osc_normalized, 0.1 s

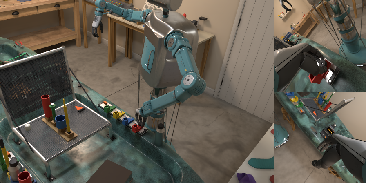R 363 -459 308, -23 -20 -95, 73 61 -31, 44, tips 15 17 125, 23 76 125, 7 76 126. L 240 322 35, 0 0 -100, -19 98 0, 21, tips 15 -26 124, 24 -63 125, 6 -63 126. Base. Camera 662 1452 1066, -27 -79 -55, -96 28 6

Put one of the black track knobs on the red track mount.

[0.000, 0.000, 0.000, 0.000, 0.000, 0.000, 0.09, 0.000, 0.000, 0.000, 0.000, 0.000, 0.000, 0.000, 0.000, 0.000, 0.003, 0.003, -0.005, 0.000, 0.000, 0.000, 0.87, 0.000, 0.000, 0.000, 0.000, 0.000, 0.000, 0.000, 0.000, 0.000, 0.000, 0.000, 0.000]
